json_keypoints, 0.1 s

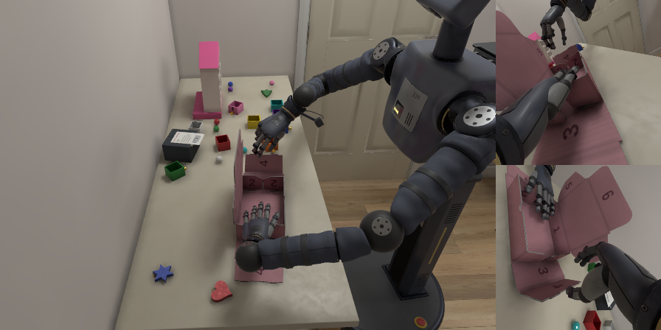R 497 -154 127, 33 -13 -94, 79 59 19, 52, tips 15 13 124, 24 80 126, 6 80 125, -10 40 66, -21 39 59. L 544 125 1, -24 -35 -90, 14 91 -39, 29, tips 56 -104 74, 26 -143 97, 4 -154 102, -17 -142 101, -40 -122 85. Base. Camera 699 831 849, -11 -78 -62, -99 16 -2
{"right": {"points": [457.5, -138.2, 239.3, 468.6, -174.8, 120.0, 525.1, -132.4, 134.0], "thumb": [15.1, 13.2, 124.3], "index": [23.6, 80.2, 125.7], "middle": [6.3, 80.3, 125.4], "ring": [-9.9, 39.9, 65.7], "little": [-21.4, 38.9, 59.3]}, "left": {"points": [573.0, 166.9, 109.3, 547.1, 147.4, -8.9, 540.3, 102.5, 10.3], "thumb": [56.2, -103.9, 74.0], "index": [26.5, -143.0, 97.1], "middle": [4.2, -153.5, 102.0], "ring": [-17.0, -142.0, 101.3], "little": [-40.1, -122.4, 85.4]}, "base": [0.0, 0.0, 0.000]}

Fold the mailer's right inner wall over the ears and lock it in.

{"right": {"points": [455.7, -162.4, 238.4, 462.1, -187.4, 115.8, 523.1, -153.5, 133.1], "thumb": [15.3, 13.3, 125.0], "index": [23.6, 80.4, 125.7], "ring": [-9.9, 39.9, 65.8], "little": [-21.2, 38.8, 59.1]}, "left": {"points": [576.0, 165.9, 87.6, 542.9, 150.0, -29.4, 537.1, 103.1, -10.3], "thumb": [55.2, -101.9, 77.0], "index": [26.6, -143.2, 97.0], "middle": [3.9, -153.4, 101.6], "ring": [-17.2, -145.0, 97.3], "little": [-40.1, -121.4, 85.4]}}
